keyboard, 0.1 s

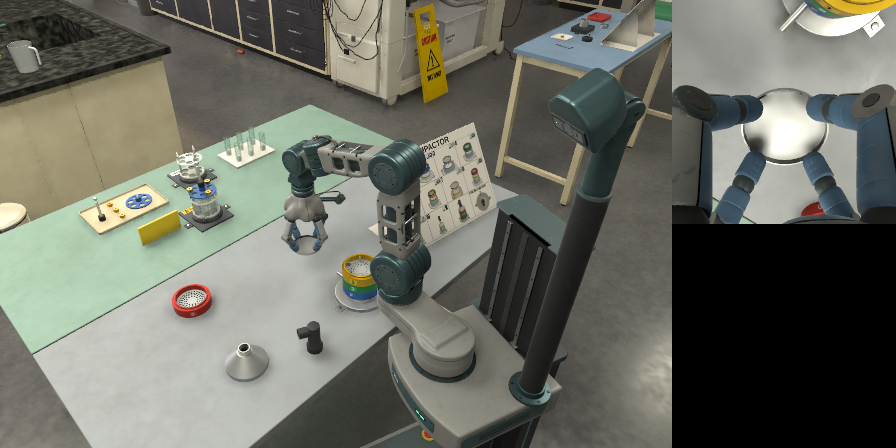R -103 914 1133, -1 100 1, -70 0 -71, 58, tips 0 -38 157, 39 0 157, 0 39 158, -38 0 158. Base. Camera 1063, -1 61 80, 100 2 0

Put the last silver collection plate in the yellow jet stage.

> d21 r4 s10 e1 x15
